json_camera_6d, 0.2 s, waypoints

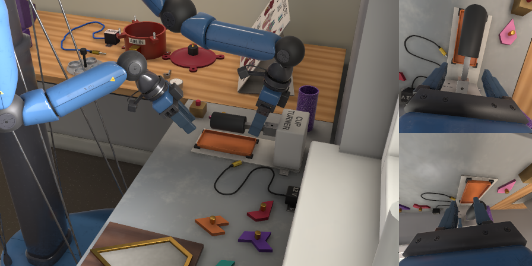R -28 -27 1316, 63 63 46, -5 -55 83, 38. L 159 -30 1317, -26 75 61, 31 -54 79, 82. Base. Camera 820, 0 -82 -57
{"right": {"position": [-0.028, -0.027, 1.316], "rotation": [-0.777, 0.547, 0.311, -0.054, -0.551, 0.833], "gripper": 0.038}, "left": {"position": [0.159, -0.030, 1.317], "rotation": [-0.916, -0.391, 0.091, 0.306, -0.536, 0.787], "gripper": 0.082}, "base": [0.000, 0.000, 0.000]}

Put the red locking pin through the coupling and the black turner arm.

{"right": {"position": [-0.028, -0.048, 1.359], "rotation": [-0.740, 0.665, 0.100, -0.354, -0.512, 0.783], "gripper": 0.034}, "left": {"position": [0.169, -0.050, 1.313], "rotation": [-0.922, -0.360, 0.144, 0.324, -0.509, 0.798], "gripper": 0.082}, "base": [0.000, 0.000, 0.000]}
